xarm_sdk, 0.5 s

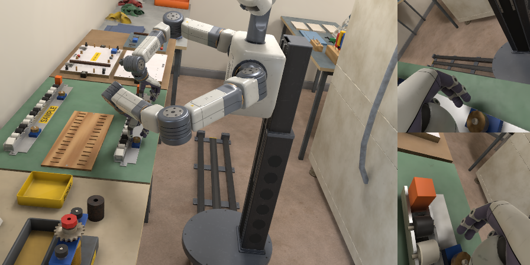R 458 -187 25, 0 0 -100, -67 -74 0, 47, tips 14 12 125, 24 75 126, 6 74 126, -10 40 66, -21 39 60. L 456 154 25, 0 0 -100, 66 75 0, 45, tips 15 -14 124, 23 -74 125, 6 -74 125, -10 -40 66, -21 -39 60. Base. Camera 301 1511 813, -5 -88 -48, -99 -1 12
right.set_servo_cartesian([457.9, -187.1, 25.4, -179.9, 0.1, -41.9])
right.set_gripper_position(417)
right.move_thumb(13.7, 12.4, 124.5)
right.move_index(23.6, 74.6, 125.7)
right.move_middle(6.1, 74.3, 125.5)
right.move_ring(-9.6, 40.3, 66.2)
right.move_little(-21.3, 38.8, 59.9)
left.set_servo_cartesian([456.1, 154.2, 24.8, 179.8, 0.1, 138.8])
left.set_gripper_position(397)
left.move_thumb(15.2, -14.2, 124.4)
left.move_index(23.5, -74.1, 125.3)
left.move_middle(6.3, -74.0, 125.3)
left.move_ring(-9.7, -40.5, 66.4)
left.move_little(-21.3, -39.1, 59.9)
base.move(0.0, 0.0, 0.0)

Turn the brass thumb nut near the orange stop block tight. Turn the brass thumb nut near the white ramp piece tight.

right.set_servo_cartesian([433.4, -197.0, 25.2, -180.0, 0.0, -41.9])
right.set_gripper_position(322)
right.move_thumb(16.0, 23.9, 124.0)
right.move_index(23.6, 73.7, 125.5)
right.move_middle(6.1, 74.2, 124.8)
right.move_ring(-9.6, 40.3, 66.3)
right.move_little(-21.0, 38.8, 60.0)
left.set_servo_cartesian([431.5, 143.2, 24.8, 179.8, 0.1, 138.7])
left.set_gripper_position(310)
left.move_thumb(14.8, -24.6, 123.4)
left.move_index(23.5, -74.2, 125.3)
left.move_middle(6.3, -74.1, 125.3)
left.move_ring(-9.7, -40.6, 66.3)
left.move_little(-21.1, -39.1, 60.0)
base.move(0.1, -0.3, -0.1)
